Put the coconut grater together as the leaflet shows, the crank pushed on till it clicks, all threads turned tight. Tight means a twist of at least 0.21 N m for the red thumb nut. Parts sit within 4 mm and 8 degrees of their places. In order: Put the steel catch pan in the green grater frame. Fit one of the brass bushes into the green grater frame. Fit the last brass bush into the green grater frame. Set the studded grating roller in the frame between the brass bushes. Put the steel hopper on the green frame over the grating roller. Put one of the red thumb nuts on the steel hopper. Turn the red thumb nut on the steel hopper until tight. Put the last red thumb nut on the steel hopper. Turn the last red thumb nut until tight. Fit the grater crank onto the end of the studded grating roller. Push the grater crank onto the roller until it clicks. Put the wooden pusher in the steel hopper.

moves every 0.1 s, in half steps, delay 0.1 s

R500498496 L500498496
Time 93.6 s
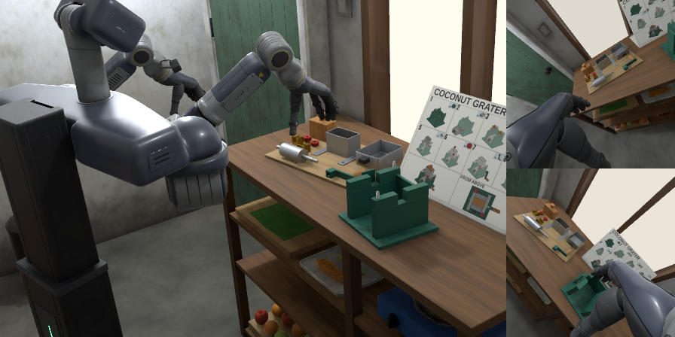C524 R522639611500600500570500572096t515488623i521606624m504606625r487607622l472604602e445633587 L444645667500600500430500428096t515512623i521394624m504394625r487393622l472396602e360636657

R500496496 L500494496
R500486498e502486500 L500484496e502486500
R500470498e500470500 L500470498e500472500
R500458496e502460500 L500458496e502462502
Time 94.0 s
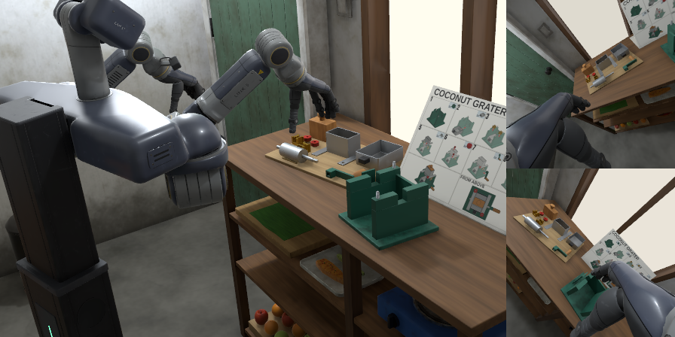C524 R522635611500600500570500571096t515488623i521606624m504606625r487607622l472604602e445629587 L444641667500600500430500429096t515512623i521394624m504394625r487393622l472396602e360633657

R499450494e504456502 L500450496e504456504
R502456496e504460502 L502454498e502458502
R502460498e502462500 L502460498e502462500
R500458498e502458500 L500458496e500460500
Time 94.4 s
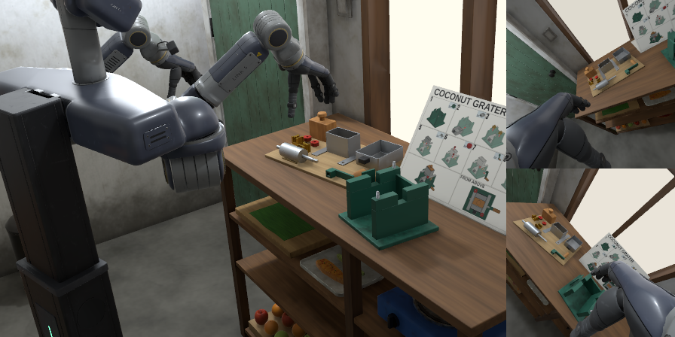C524 R522625611500600500570500572096t515488623i521606624m504606625r487607622l472604602e445620587 L444631667500600500430500428096t515512623i521394624m504394625r487393622l472396602e360623657

R500460496e500462500 L500460496e500462500
R500460496e502462500 L500458496e500462500
R500458496e502460500 L500458496e502460500
R500456496e500458500 L500456496e500458500
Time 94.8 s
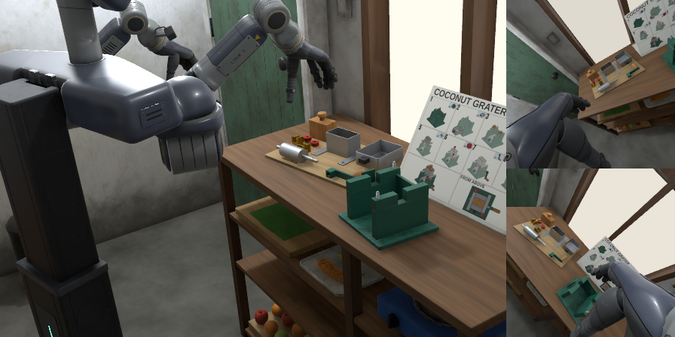C524 R522616611500600500570500572096t515488623i521606624m504606625r487607622l472604602e445611587 L443622667500600500430500428096t515512623i521394624m504394625r487393622l472396602e360614657

R500458496e500458500 L500458496e500460500
R500460496e500460500 L500460498e500462500
R500468496e500466500 L500468498e500466498
R502480496e498478498 L500480496e498478498
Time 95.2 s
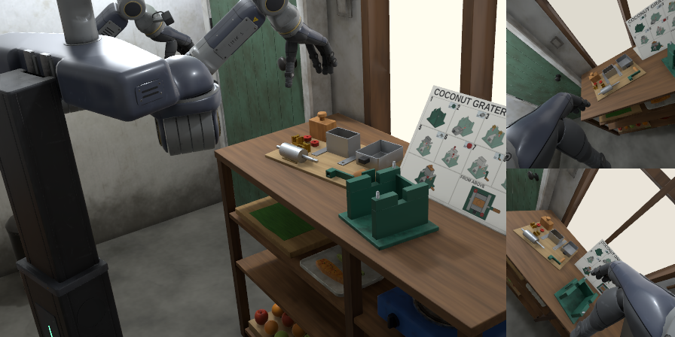C524 R522608611500600500570500572096t515488623i521606624m504606625r487607622l472604602e445604587 L443615667500600500430500428096t515512623i521394624m504394625r487393622l472396602e360607657

hold
R500500498
hold
hold
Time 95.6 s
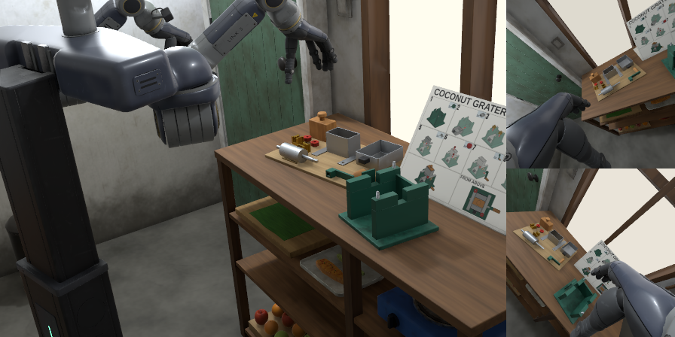C524 R522607611500600500570500572096t515488623i521606624m504606625r487607622l472604602e445601587 L443613667500600500430500428096t515512623i521394624m504394625r487393622l472396602e360604656

L502496496
B501501499
B506504496
B515509491
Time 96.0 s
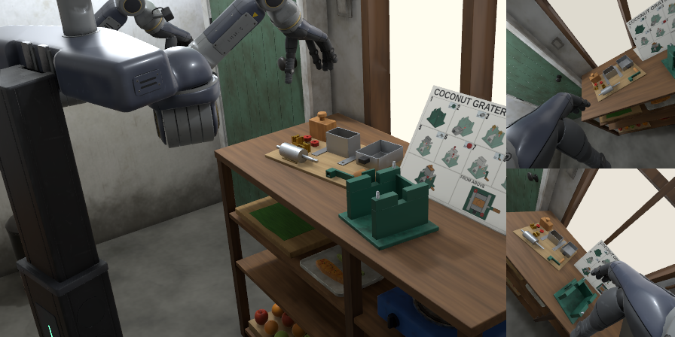C524 R522607611500600500570500571096t515488623i521606624m504606625r487607622l472604602e445601587 L444613667500600500430500429096t515512623i521394624m504394625r487393622l472396602e360604657

B524515486
B532520481
B539524476
B544527473
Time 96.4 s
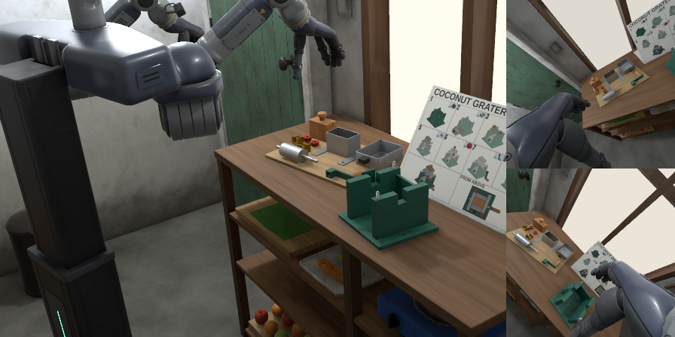C524 R529607618500600500573500568096t515488623i521606624m504606625r487607622l472604602e450601597 L453613679500600500427500432096t515512623i521394624m504394625r487393622l472396602e368604670

B548530471
B551531469
B553532467
L500498496 B553532467
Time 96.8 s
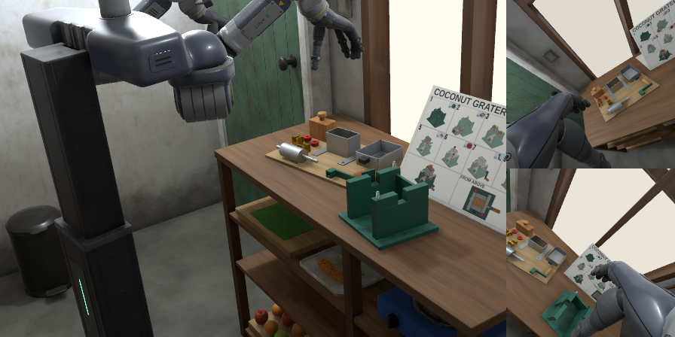C524 R544607634500600500580500560096t515488623i521606624m504606625r487607622l472604602e464601623 L475613702500600500420500440096t515512623i521394624m504394625r487393622l472396602e391604705

B552531468
B549529470
B544527473
B538524477
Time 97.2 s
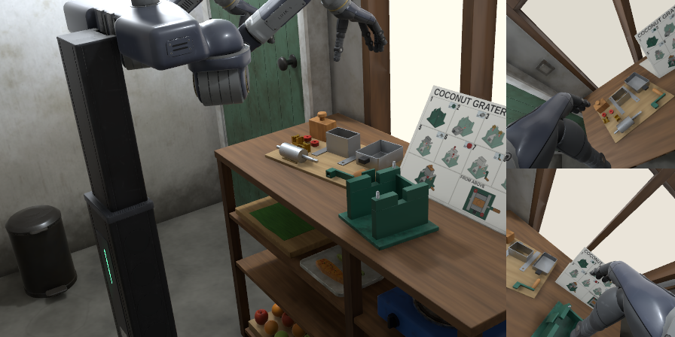C524 R560607647500600500586500552096t515488623i521606624m504606625r487607622l472604602e478601642 L498613721500600499414499448096t515512623i521394624m504394625r487393622l472396602e414604731

B532520480
B524515485
B516510490
B507505495
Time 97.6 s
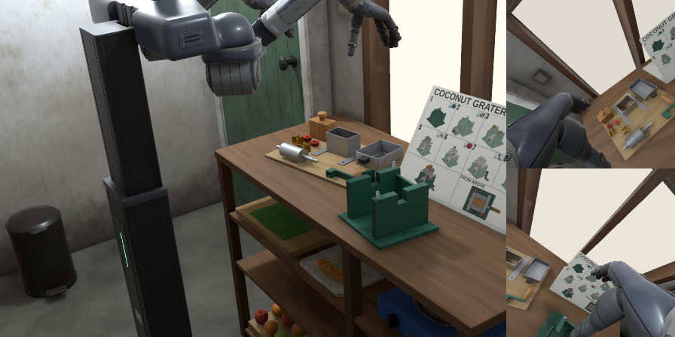C524 R568607653500600500588500548096t515488623i521606624m504606625r487607622l472604602e486601652 L509613730500600499412499452096t515512623i521394624m504394625r487393622l472396602e426604744

hold
hold
hold
hold
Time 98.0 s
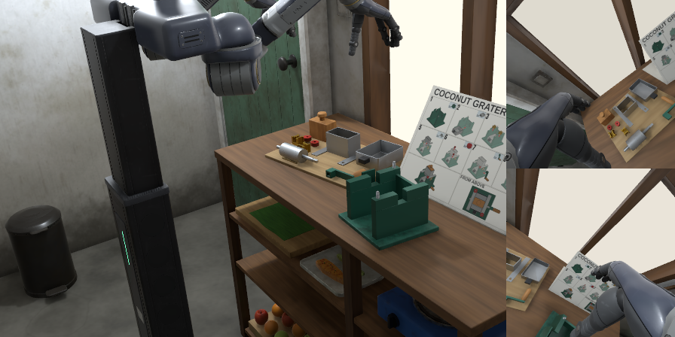C524 R567607651500600500588500547096t515488623i521606624m504606625r487607622l472604602e486601652 L509613728500600500412500453096t515512623i521394624m504394625r487393622l472396602e426604744

hold
hold
hold
hold
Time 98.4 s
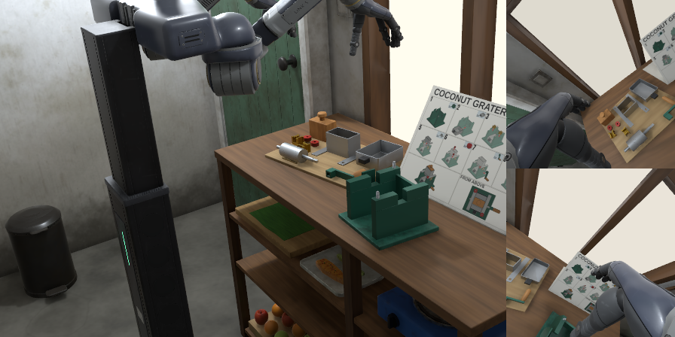C524 R568607652500600500588500547096t515488623i521606624m504606625r487607622l472604602e487601652 L510613730500600500412499453096t515512623i521394624m504394625r487393622l472396602e426604744

hold
hold
hold
Li501500500r500513502l500503502
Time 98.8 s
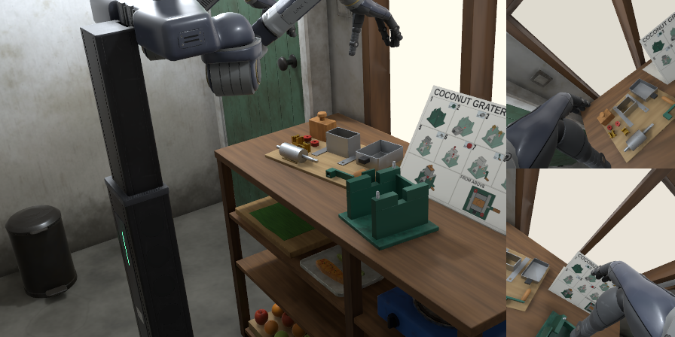C524 R568607652500600500588500547096t515488623i521606624m504606625r487607622l472604602e487601652 L509613729500600500412500453096t515512623i521394624m504394625r487393622l472396602e426604744

Li502500500m501500500r500540494l502524507
Li502500500m502500500r502561468l506556494
Lr503551450l507561465
Lr502524453l504538454
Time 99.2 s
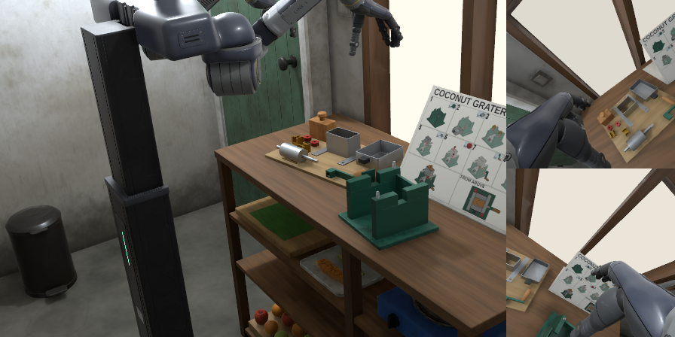C524 R568607652500600500588500547096t515488623i521606624m504606625r487607622l472604602e487601652 L509613729500600500412500453096t515512623i523394624m506394625r489455593l477452596e426604744

Lr501505474l501510464
Ll500499488
R500500496 Lt500499501i501503501m500502500r500500497l501499495
R494508481500498500500 L509514491t500490501i501513501m500510500
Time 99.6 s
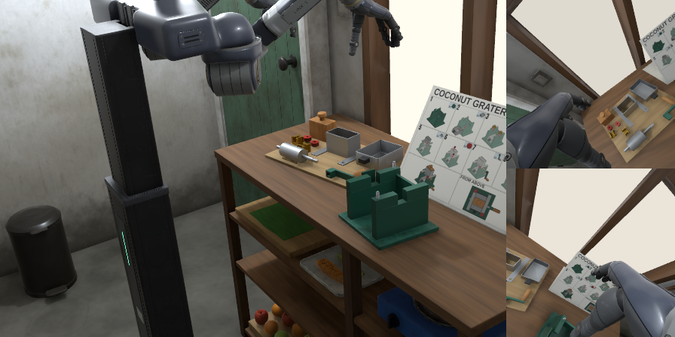C524 R568607652500600500588500547096t515488623i521606624m504606625r487607622l472604602e487601652 L509613729500600500412500453096t515512623i523395624m506394625r490460567l478462562e426604744

R487518457 L524534481502498502500t500489501i500515501m500512500
R480528432500496500500 L539554471504496502500t500485501i500512500m500512500
R476536412500492500500e500508500 L551568466504496502500t500487500i500510500m500512500
R473540404500492500500e500484500 L554576464504494502500t500487500i500511500m500512500
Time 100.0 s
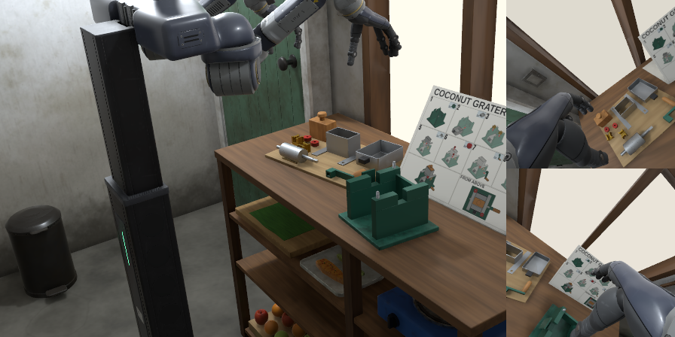C524 R564612641500600500587500550096t515488623i521606624m504606625r487607622l472604602e487603652 L516622726499600501413499451075t515498624i524410626m506407625r490460566l479461560e431607744

R471540405500492500500e498460502 L556576464506494501500t500487500i500511500m500512500
R471540405500492500500e512462503 L554576464506496501500t500497500i500500499m500501500
R471540405500492500500e530456501 L554578464504496502500t501484498i499506499m500507499r500500499l500500498
R473540402500492500500e546446497 L556578464504494502500t500498500i500503500m500505500r500500501l500500499
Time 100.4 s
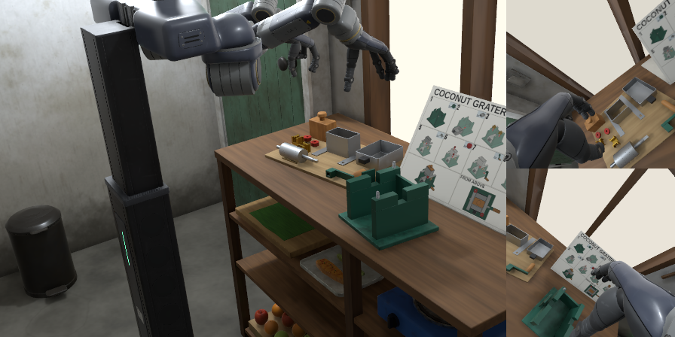C524 R558623618501600501583499555096t515488623i521606624m504606625r487607622l472604602e489595653 L530642717496600505415500447051t515485624i524420625m506418625r490460566l479461560e446614741

R473542402498492502500e559428489 L556578464506494503500t500488499i500509500m500508499r500500499
R473542402498492502500e578422477 L556578462506496503500t499504501i501500501m500501501r500500501
R473542402500492500500e598424461 L554578464504494502500i500499500l500500501
R471540405500492500500e615446445 L554578464504494502500
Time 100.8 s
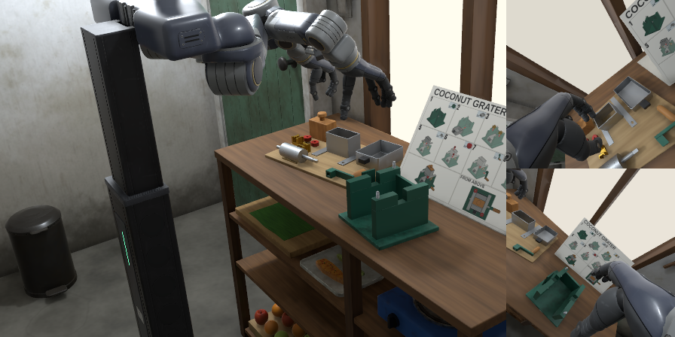C524 R552631600500600501580500559096t515488623i521606624m504606625r487607622l472604602e501582650 L541658711493599509417499444040t515479624i524425626m506424625r490460566l479461559e456618737

R471540405498492500500e621456428 L554578464506496501500
R477536416498492500500e608470424 L554578464504496502500
R481528434498494500500e585492428 L554576464504494502500
R487516457498496500500e551506456 L555576466504494502500
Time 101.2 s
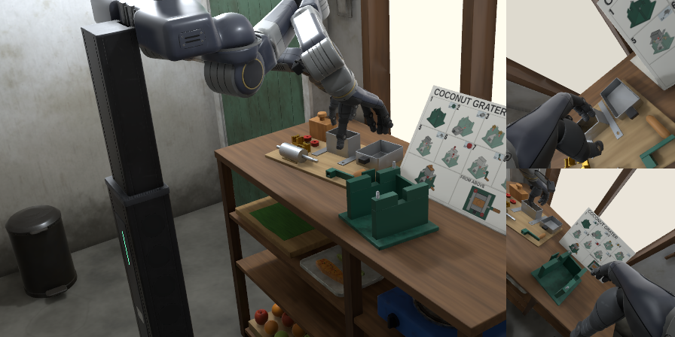C524 R547640579500600500577500564096t515488623i521606624m504606625r487607622l472604602e531571631 L555678702490599512420500440045t515483625i524424625m506423626r490460566l478461560e473625725

R492504483 L553576468504496502500
L545568473504496502500
L536554478504496502500
L521530488
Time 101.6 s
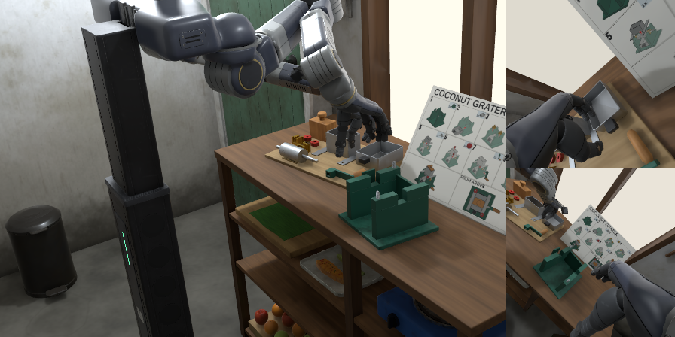C524 R546641577500600500576500565096t515488623i521606624m504606625r487607622l472604602e534572628 L566694696488598515422500438045t515483625i524424625m506423626r490460566l478461560e484629712

L508510495
hold
hold
hold
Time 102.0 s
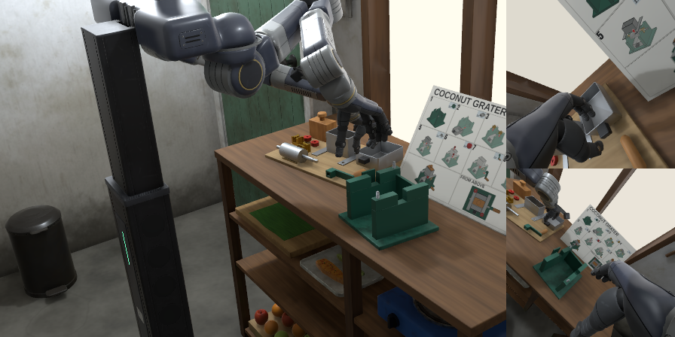C524 R546641577499600500576500565096t515488623i521606624m504606625r487607622l472604602e534572628 L567695696488598515422500438045t515483625i524424625m506423626r490460566l478461560e485629710

hold
L496498498
L496496498
hold
hold
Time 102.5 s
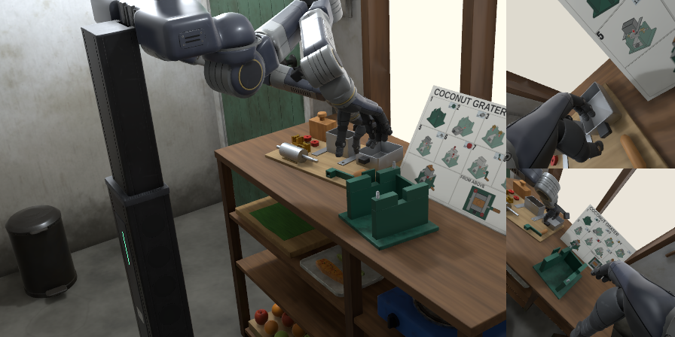C524 R546641577499600500576500565096t515488623i521606624m504606625r487607622l472604602e534572628 L567695695488598515422500438045t515483625i524424625m506423626r490460566l478461560e485629711

hold
L496512502500498500500
L494526505e500506496
L494534503e499508494
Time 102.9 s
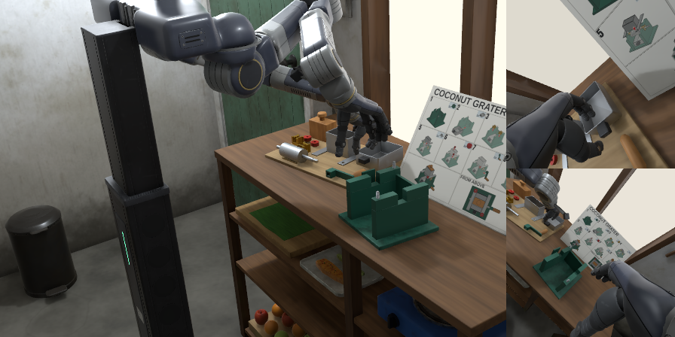C524 R546641577499600500576500565096t515488623i521606624m504606625r487607622l472604602e534572628 L567698696488598515422500437045t515483625i524424625m506423626r490460566l478461560e485630710

L494534503e499510490
L496530498e501510488
L498522498
L498512498
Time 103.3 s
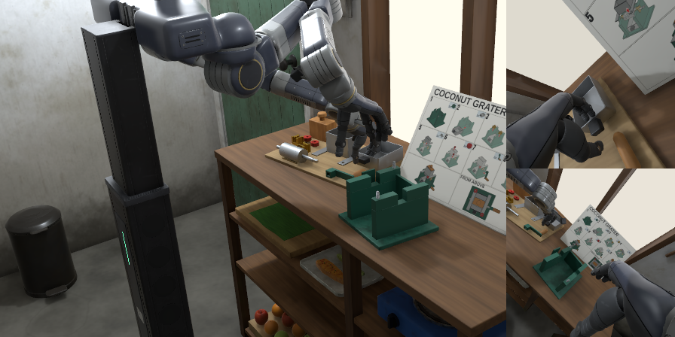C524 R546641577499600500576500565096t515488623i521606624m504606625r487607622l472604602e534572628 L566705696488598515422500437045t515483625i524424625m506423626r490460566l478461560e484632708

hold
hold
Lt500495500i500504500m500505499
Lt500487500i500512500m500513499
hold
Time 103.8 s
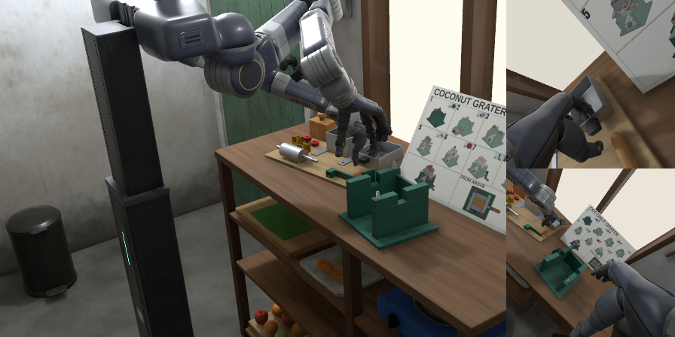C524 R546641577499600500576500565096t515488623i521606624m504606625r487607622l472604602e534572628 L566705696488598515422500437040t515481625i524426625m506425625r490460566l478461560e484632708

Lt500498500i500502500m500502500
Lt501495498i500501499m500501499r500500499l501500499
Lt502487496i499504499m500505498r500500497l501500497
Lt502477493i499511497m500511496
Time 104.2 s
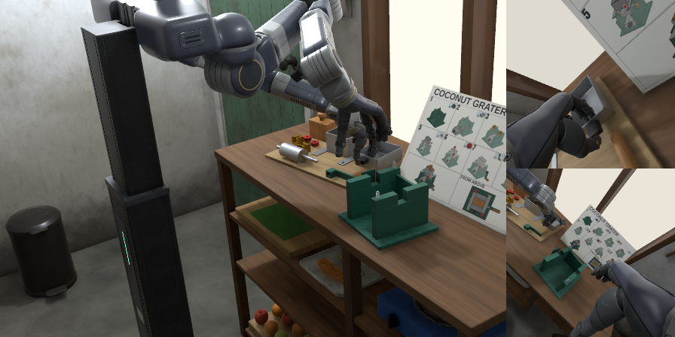C524 R546641577499600500576500565096t515488623i521606624m504606625r487607622l472604602e534572628 L566705696488598515422500437025t515472624i524432625m506432625r490460566l479461559e484632708

Lt502480494r500500497l501500497
L498498500i499511497r500500497l501499497
Lr500500497
Lt501481494r500500497l500500498
Lr500500497l500500498
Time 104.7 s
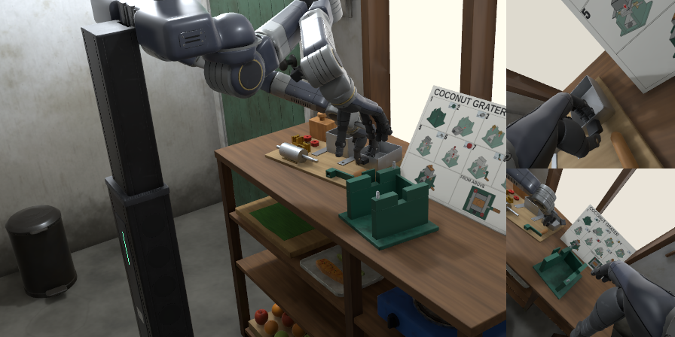C524 R546641577499600500576500565096t515488623i521606624m504606625r487607622l472604602e534572628 L566705696488598515422500437022t515470624i524434625m506434625r490460561l479460555e484632708

hold
L498494500r500499497l500499498
L498474500
L498450498498502500500
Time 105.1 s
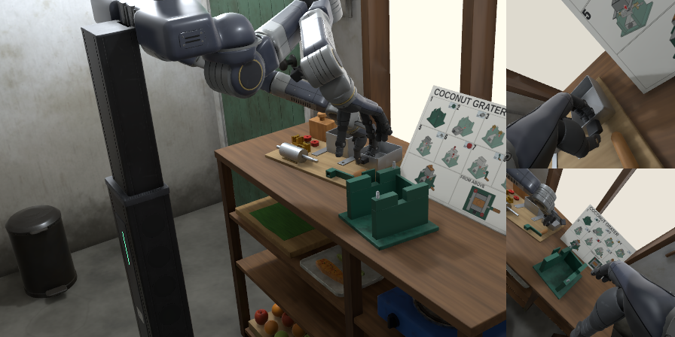C524 R546641577499600500576500565096t515488623i521606624m504606625r487607622l472604602e534572628 L566703696488598515422500437022t515470624i524434625m506433625r490459557l479460552e484632709

L497422494498504500500
L495404489500506500500r500499499l500499499e503462528
R496498498 L493400471502508500500e510460519
L488410449500508500500e517466504
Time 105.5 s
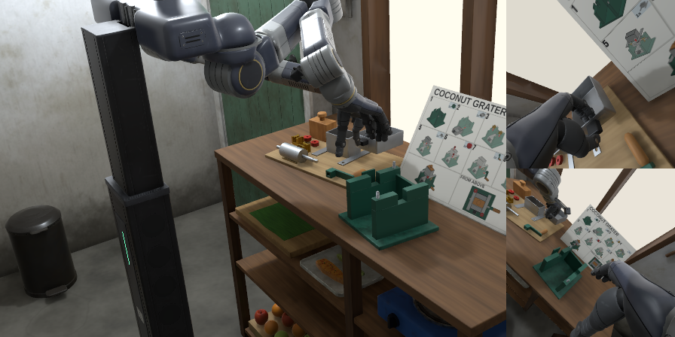C524 R546641577499600500576501565096t515488623i521606624m504606625r487607622l472604602e534572628 L566684693489598515420500440022t514470624i524434625m506433625r490459557l478459551e485625714

L486428427500508500500t503481494r499498499e525474487
L484446413500508500500e531482472
L481466402500508500500e532492460
L480480398500508500500e535496450
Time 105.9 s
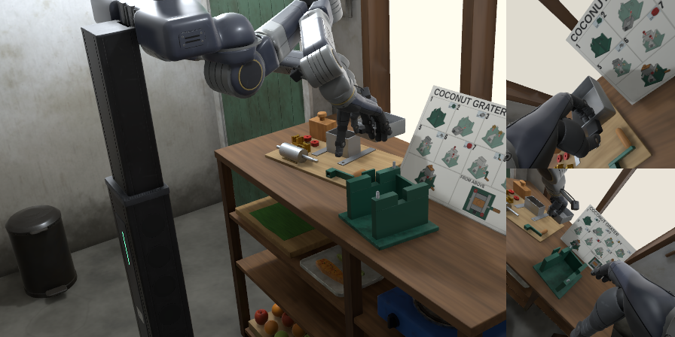C524 R546641577499600500576500565096t515488623i521606624m504606625r487607622l472604602e534572628 L563672677489598515417500445022t515470624i524434625m506433625r490457556l478458551e489621712

L480486396500508500500e534496446
L480488398500506500500e534496440
L480488398500506500500e531496436
L479486398500508500500e529494432
